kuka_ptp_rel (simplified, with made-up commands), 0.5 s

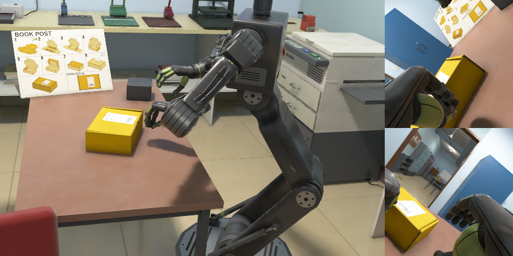R joints 48 49 -96 140 -33 -58 84, 356 -18 153, 52 38 -76, 62 45 65, 55, tips 15 12 124, 21 82 126, 4 82 125, -13 82 121, -28 84 109. L joints 38 53 -98 137 -33 -80 78, 354 142 64, 49 10 -87, -84 33 -44, 0, tips 15 -42 123, 22 -51 126, 5 -50 125, -12 -51 122, -27 -52 110. Torso joints 434. Base. Camera -146 1644 762, 21 -89 -40, -96 -26 8

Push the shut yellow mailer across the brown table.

L: PTP_REL {A1 1.35, A2 -0.92, A3 0.95, A4 -8.82, A5 1.12, A6 7.20, A7 3.76}
